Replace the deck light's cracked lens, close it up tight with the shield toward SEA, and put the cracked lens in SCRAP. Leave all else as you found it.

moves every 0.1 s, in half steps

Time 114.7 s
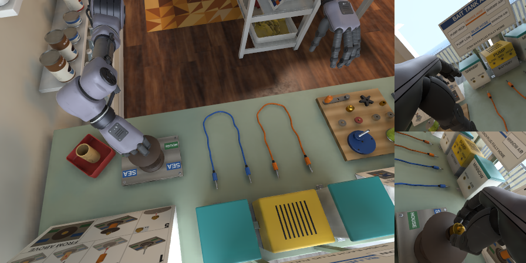C565 R449646304500600500580500440017t515531624i522564626m505563625r488542556l472540551e427601396 L589617362498592461481538590096t515512623i526395624m505394625r484394622l460398603e562604477

R498500499500544500500
R498500499500588500500
R500500500499606502500
R501500498499608502500
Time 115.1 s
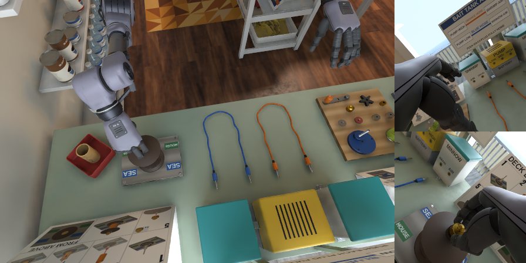C565 R449646304500600501541500409017t514531624i522564626m505563625r488542556l472540551e434606405 L589617362498592461481538590096t515512623i526395624m505394625r484394622l460398603e562604477

R501500498499608502500
R499500497499608502500
R499500497501606503500
R499500497501608503500t503519494i499489496
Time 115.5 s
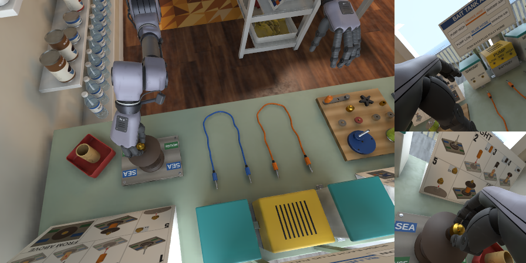C565 R449646303501600500462501407017t514531624i522563626m505563625r488542556l472540551e455608407 L589617362498592461481538590096t515512623i526395624m505394625r484394622l460398603e562604477

R499502497501606503500
R499500497501608503500
R499500497502606501500
R499500497502606501500
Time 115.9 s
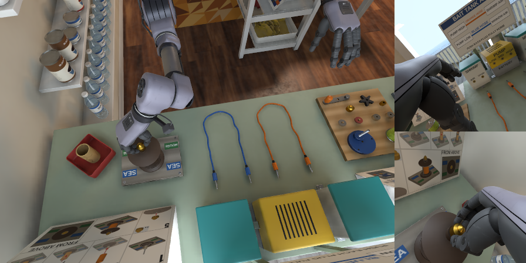C565 R449646303501600500407501462017t514530624i522563625m505562625r488542556l472540551e466603394 L589617362498592461481538590096t515512623i526395624m505394625r484394622l460398603e562604477

R498500499502606501500
R498500499502606501500t503515496i499493498m500495498
R497500498502608501500t501505499i500498500m500498500
R498500499503600499500t500499500i500501500m500500499
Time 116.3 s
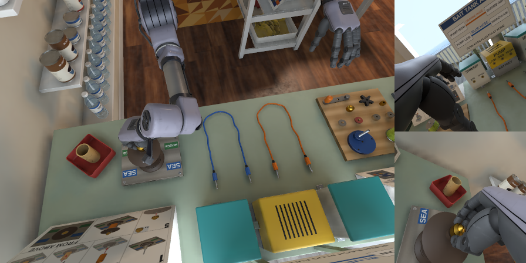C565 R449646303500600499408500539018t513530624i522563625m505563625r488542556l472540551e469591374 L589617362498592460481538590096t515512623i526395624m505394625r484394622l460398603e562604477

R498500499503564499500m500500499
R500500500503526499500t501499500i500501500m500500499
Ri500501500m500500499
R500500500t500497500i500503500m500502500
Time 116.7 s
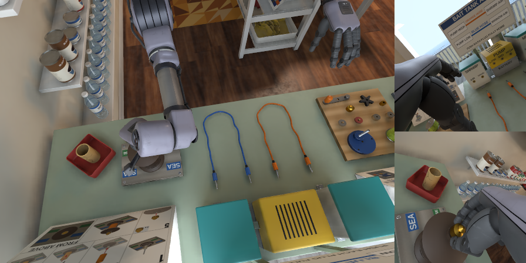C565 R449646303499600500423500564022t513528624i522565625m505565625r488542556l472540551e468584366 L589617362498592461481538590096t515512623i526395624m505394625r484394622l460398603e562604477

Rt500496500i500504500m500504501
R500500500500492500500i500503500
R500500500498452499500t501499500m500502500r500499504l500498503
R502502501498410499500i500501500m500501500r500499505l501498505
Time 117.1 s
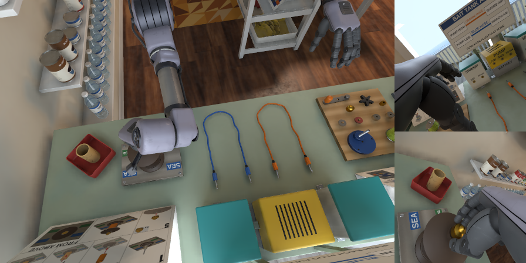C565 R449646302500600499415500552029t513524624i522568625m505568625r488542556l472540552e468587370 L589617362498592460481538590096t515512623i526395624m505394625r484394622l460398603e562604477

R502504504500390500500t501500500r500500506l501498506
R502502501502388501500t501500500r500499506l500499505
R501500503499388502500
R501500503497388501500r500499503l500500502
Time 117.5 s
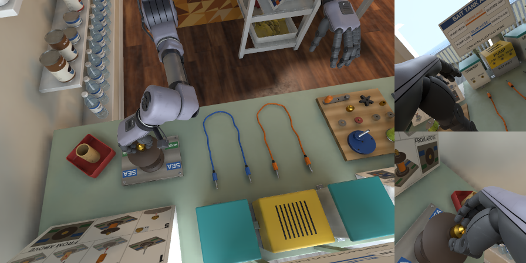C565 R449646303500600501404501473029t515525624i522569625m505569625r489541564l473538558e467601391 L589617362498592461481538590096t515512623i526395624m505394625r484394622l460398603e562604477

R501500503498388499500r500499502
R499500502498388499500
R499500502497386501500
R499500502497388501500
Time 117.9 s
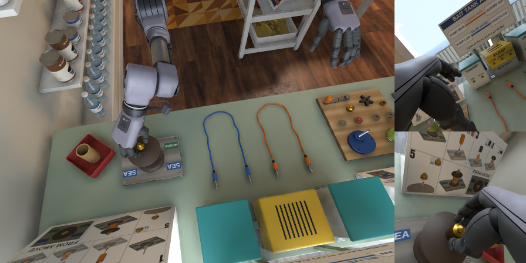C565 R449647303500600501455501411029t515525624i522569625m505569625r489540566l473538559e457607406 L589617362498592461481538590096t515512623i526395624m505394625r484394622l460398603e563604477

R500498500498386499500
R499498502499386497500
R500498500499388497500
R500498500499388497500
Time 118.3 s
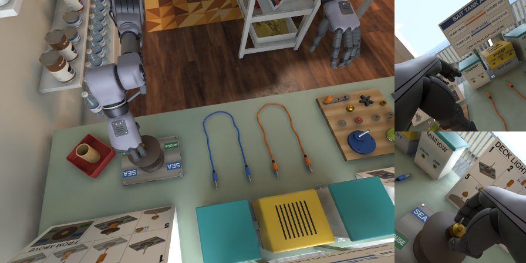C565 R449647303499600500538501407029t515525624i522569625m505569625r489540566l473538559e437606405 L588617362498592461481538590096t515512623i526395624m505394625r484394622l460398603e563604477

R500498500501388498500
R497498501502388497500
R498498499502390497500
R498496499502386497500t500501500i500499500m500498500
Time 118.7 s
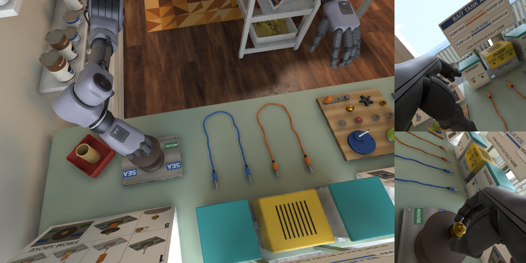C565 R449647303498600500594501465029t515525624i522569625m505569625r489540566l473538559e428598389 L588617362498592461481538590096t515512623i526395624m505394625r484394622l460398603e562604477

R498496499501386498500t500505500i500495500m500495500
R499498497501386498500m500495500
R501500498503388499500t500504500i500495500m500495500
R501496498503394499500t500504500i500500499m500500499
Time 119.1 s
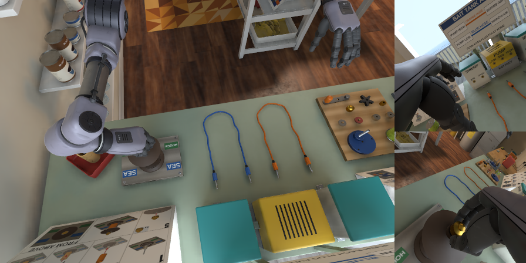C565 R449647303500600499589501546021t515529624i522566626m505564626r489540566l473538559e439585366 L589617362498592460481538590096t515512623i526395624m505394625r484394622l460398603e562604477

R499494502502432501500t500504500m500501500
R499496502502480501500t500499500i500497500m500499500
R499502502502542501500t501504499i499494500m500494499r500500499l500500499
R500500500502588501500t501509497i499492499m500491497r500500497l500500497
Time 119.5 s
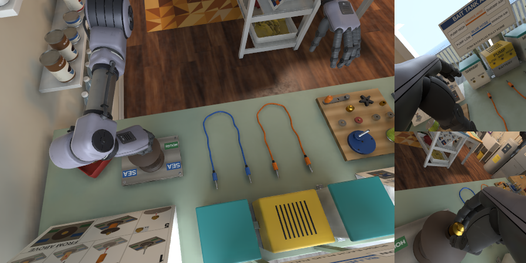C565 R449646303500600499581500559020t515530624i522567626m505564625r489540566l473538559e443581362 L589617362498592460481538590096t515512623i526395624m505394625r484394622l460398603e562604477

R498500503502608501500t501510497m500494498
R499500502500614500500t501510497r500500497l500500498
R501500503498612499500t502512497i499492498m500494498r500500497l500500498
R501500503499612497500i499492497r500500497l500500498
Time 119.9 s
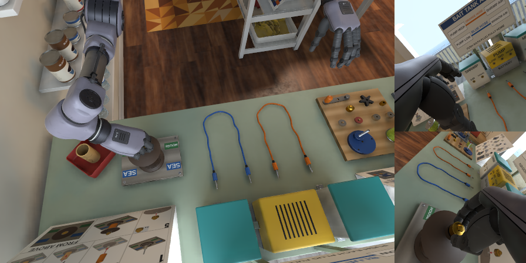C565 R449647303498600500598502482017t514531624i522565626m505562625r489540562l473538556e429596384 L589617362498592461481538590096t515512623i526395624m505394625r484394622l460398603e563604477

R502500501499614497500t503512496r500500497l500500498
R502500501498612499500r500501497l500501498
R503500502497614501500t503513496r500501497l500501498
R503500499497612501500
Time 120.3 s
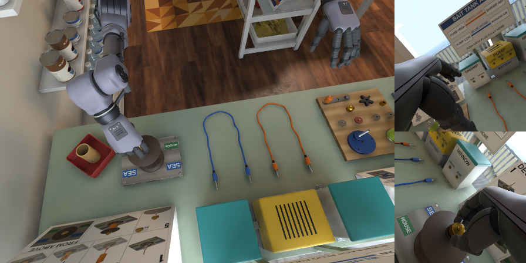C565 R449647303499600501553501415017t514531624i522565625m505561625r488541558l473539553e432604402 L588617362498592461481538590096t515512623i526395624m505394625r484394622l460398603e562604477

R503498499497614501500r500501498l500501498
R504498498497612501500
R504500498499612502500
R504498498499612502500r500502499l500501499
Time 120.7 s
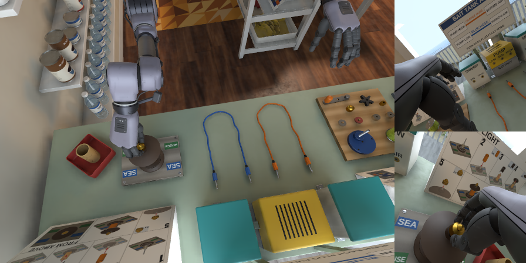C565 R449647304501600501471501404017t514531624i522564625m505561625r488542556l472540551e452608407 L589617362498592461481538590096t515512623i526395624m505394625r484394622l460398603e562604477

R503498495499612502500
R503498495501612503500
R502498494501614503500
R502498494499614502500
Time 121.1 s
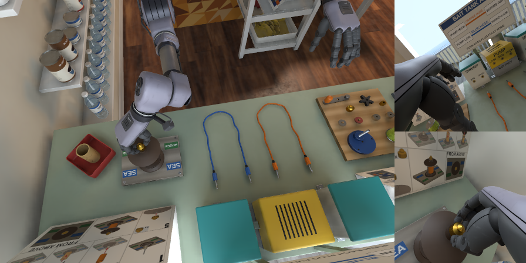C565 R449647303501600500410501456017t513530624i522564625m505561625r488543555l472540551e466603396 L589617362498592461481538590096t515512623i526395624m505394625r484394622l460398603e562604477

R502498494499614502500
R499498494502612501500t504510497i500496499m500497498
R499498494502612501500t502503500i500499500m500499500
R498498496502606501500t500499500i500501500m500500501
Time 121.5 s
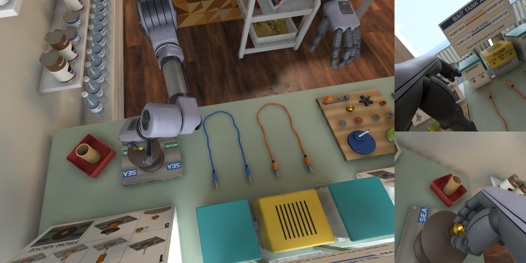C565 R449647303501600500408501539018t513530624i522564625m505562625r488543555l472540551e469591374 L589617362498592461481538590096t515512623i526395624m505394625r484394622l460398603e562604477

R498496496502566501500m500499500
Rt501500500i500501500m500500499
Rt501500500i500501500
Rt501498500i500503500m500501499
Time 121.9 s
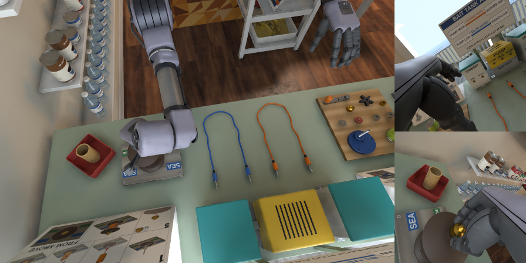C565 R449647303500600500423500563022t513528624i522565625m505564625r488543555l472540551e468584366 L589617362498592461481538590096t515512623i526395624m505394625r484394622l460398603e562604477

Rt500497499m500502499
R500500500m500502499
Rt500499500
R500500500500472500500m500503500r500498503l500499503
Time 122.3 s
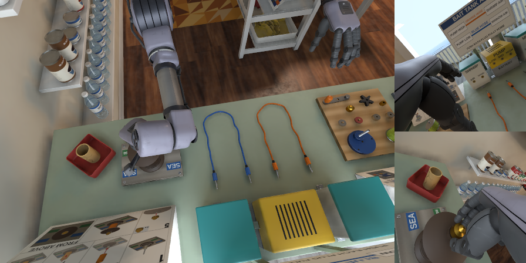C565 R449646303500600500422500563027t513525624i522568625m505566624r488543555l472540551e468584366 L589617362498592461481538590096t515512623i526395624m505394625r484394622l460398603e562604477

R500502500500426500500t501500501i500501500m500502501r500497506l500499504
R502504504500396500500m500502501r500497506l500499504
R502502504500390500500t501499500r500499506l500499504
R502500501499388502500r500500505l500499504
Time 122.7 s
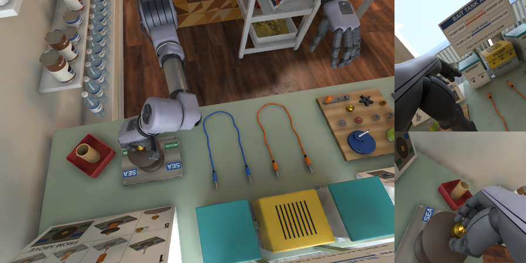C565 R449647303501600501400501503029t514525624i522568625m505569625r489540562l473539555e468597383 L589617362498592461481538590096t515512623i526395624m505394625r484394622l460398603e562604477

R502500501499386502500l500499504
R502500504498386499500t501500500r500500502
R499500502498386499500
R499500502497386501500
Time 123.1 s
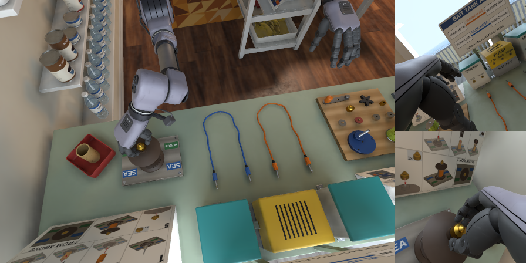C565 R449647303500600501432501427029t515524624i522569625m505569625r489540566l473538559e462606402 L589617362498592461481538590096t515512623i526395624m505394625r484394622l460398603e563604477

R499498502498388499500
R499498502498388499500
R499498502498388499500
R499500502499386497500
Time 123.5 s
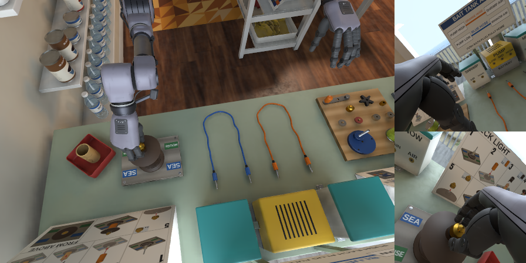C565 R449647303499600501508501400029t515524624i522569625m505569625r489540566l473538559e444608407 L589617362498592461481538590096t515512623i526395624m505394625r484394622l460398603e563604477

R500498500499386497500
R498496499499386497500
R498498499500388496500
R498498499502388497500
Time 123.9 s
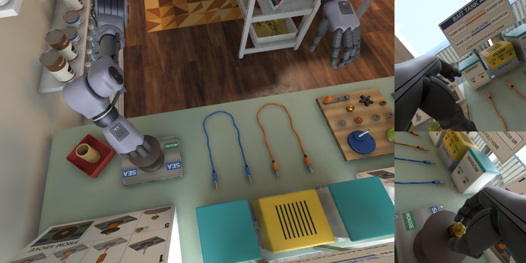C565 R449647303499600500580501439029t515525624i522569625m505569625r489540566l473538559e428601396 L588617362498592461481538590096t515512623i526395624m505394625r484394622l460398603e562604477

R498496499501386498500i500501500
R498496499501388498500t500503500i500498500m500496500
R500498500501388498500t500504500i500497500m500495500
R501498498503388499500t500504500i500496500m500495500
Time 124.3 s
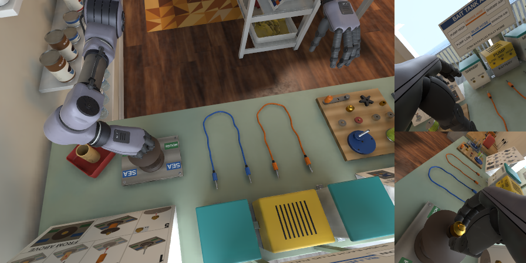C565 R448647303499600499598501519025t515527624i522567625m505566625r489540566l473538559e433591375 L588617362498592460481538590096t515512623i526395624m505394625r484394622l460398603e562604477

R501500498503388499500t500504500i500496500m500500499
R502496501503416499500t500504500i500501500m500501500
R501494503502462501500
R499498502501518503500t500501500i500498500m500499500
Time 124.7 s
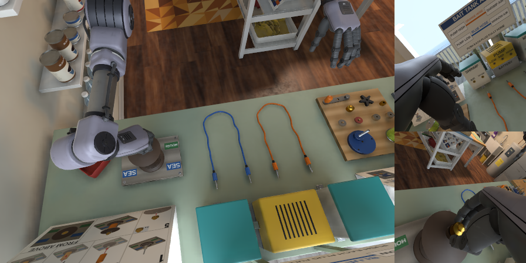C565 R448647303501600499572500570022t515530624i522567625m505566625r489540566l473538559e445578359 L589617362498592461481538590096t515512623i526395624m505394625r484394622l460398603e562604477

R500502500501572503500t500506498i500495499m500496499r500500498l500500498
R500502504502602501500t501509497i499493499m500494498r500500497
R501500503501614498500t501510497i499493498l500500497
R502500501499612497500t502510497i499493498m500495498r500500497
